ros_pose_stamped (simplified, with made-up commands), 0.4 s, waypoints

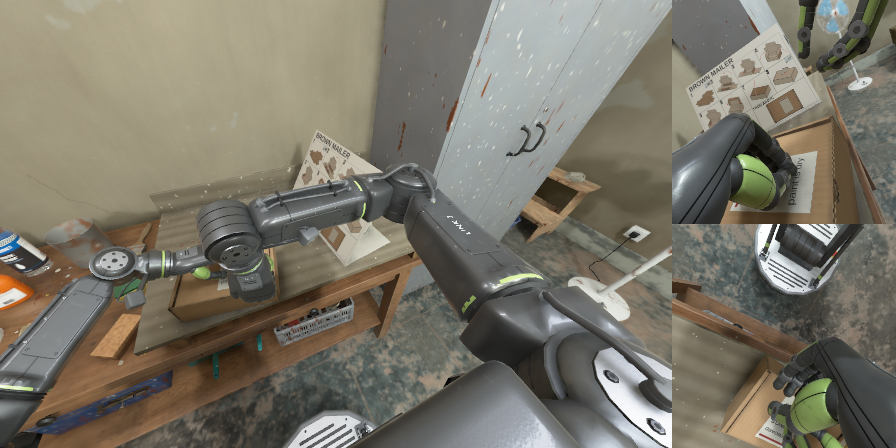R 426 -14 254, 78 -13 -61, -59 16 -79, 12, tips 15 33 125, 21 60 125, 4 60 125, -12 61 122, -27 63 110. L 514 75 167, -4 -42 -90, -21 89 -41, 0, tips 12 -46 119, 20 -47 124, 3 -49 124, -12 -51 121, -28 -53 109. Base. Head -24 43. Camera 99 -33 659, 67 -30 -68, -41 -91 0
right_pose: {position: {x: 0.4257, y: -0.0142, z: 0.2541}, orientation: {x: -0.561, y: 0.702, z: -0.327, w: 0.294}}
right_gripper: {position: 0.0124}
right_thumb: {thumb_x: 0.0153, thumb_y: 0.0327, thumb_z: 0.1248}
right_index: {index_x: 0.0211, index_y: 0.0602, index_z: 0.1255}
right_middle: {middle_x: 0.0037, middle_y: 0.0599, middle_z: 0.1254}
right_ring: {ring_x: -0.0120, ring_y: 0.0611, ring_z: 0.1219}
right_little: {little_x: -0.0273, little_y: 0.0626, little_z: 0.1096}
left_pose: {position: {x: 0.5138, y: 0.0751, z: 0.1674}, orientation: {x: 0.101, y: -0.971, z: 0.214, w: 0.043}}
left_gripper: {position: 0.0000}
left_thumb: {thumb_x: 0.0124, thumb_y: -0.0465, thumb_z: 0.1186}
left_index: {index_x: 0.0199, index_y: -0.0472, index_z: 0.1239}
left_middle: {middle_x: 0.0034, middle_y: -0.0493, middle_z: 0.1238}
left_ring: {ring_x: -0.0122, ring_y: -0.0513, ring_z: 0.1214}
left_little: {little_x: -0.0277, little_y: -0.0533, little_z: 0.1090}
base: {forward: 0.0000, left: 0.0000, turn_left: 0.000}
head: {pan: -0.419, tilt: 0.749}

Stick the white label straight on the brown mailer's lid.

right_pose: {position: {x: 0.4257, y: -0.0139, z: 0.2542}, orientation: {x: -0.561, y: 0.702, z: -0.327, w: 0.294}}
right_gripper: {position: 0.0122}
right_thumb: {thumb_x: 0.0153, thumb_y: 0.0329, thumb_z: 0.1248}
right_index: {index_x: 0.0208, index_y: 0.0601, index_z: 0.1258}
right_middle: {middle_x: 0.0037, middle_y: 0.0594, middle_z: 0.1258}
right_little: {little_x: -0.0274, little_y: 0.0626, little_z: 0.1095}
left_pose: {position: {x: 0.5133, y: 0.0757, z: 0.1712}, orientation: {x: 0.101, y: -0.971, z: 0.213, w: 0.044}}
left_thumb: {thumb_x: 0.0185, thumb_y: -0.0652, thumb_z: 0.1098}
left_index: {index_x: 0.0186, index_y: -0.0315, index_z: 0.1160}
left_middle: {middle_x: 0.0046, middle_y: -0.0420, middle_z: 0.1200}
left_ring: {ring_x: -0.0122, ring_y: -0.0515, ring_z: 0.1214}
left_little: {little_x: -0.0278, little_y: -0.0532, little_z: 0.1090}
